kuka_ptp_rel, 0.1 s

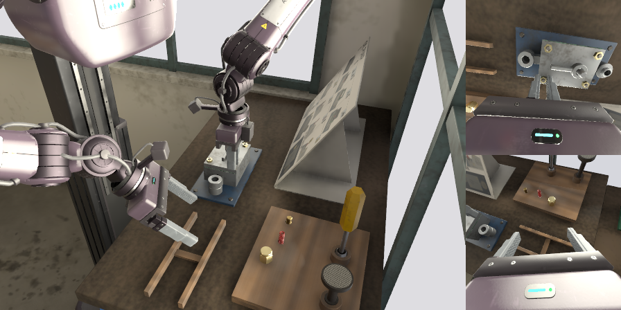R joints 45 71 -110 132 14 -34 -128, 328 -112 937, 52 44 -73, 64 -77 0, 98. L joints 88 28 -131 124 -54 -24 -163, 266 119 895, 0 0 -100, -31 95 0, 12. Torso joints 859. Base. Camera 688 -482 1463, -46 66 -60, 82 57 0

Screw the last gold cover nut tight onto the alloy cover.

L: GRIP(27.0)
